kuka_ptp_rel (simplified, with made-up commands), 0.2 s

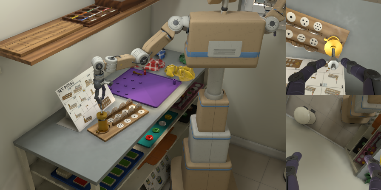R joints -31 144 19 110 -51 33 56, 360 -388 417, 0 0 -100, 0 100 0, 126, tips 0 -74 146, 0 74 147. L joints -35 43 141 49 -17 -102 -127, -251 722 245, 0 1 -100, -95 32 0, 31, tips 0 24 146, 0 -23 147. Torso joints 753. Base. Camera -1858 436 1285, 85 2 -53, 2 -100 0

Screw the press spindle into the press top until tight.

L: PTP_REL {A1 1.00, A2 -0.25, A3 -3.68, A4 1.25, A5 10.41, A6 -0.17, A7 15.54}
L: GRIP(30.4)
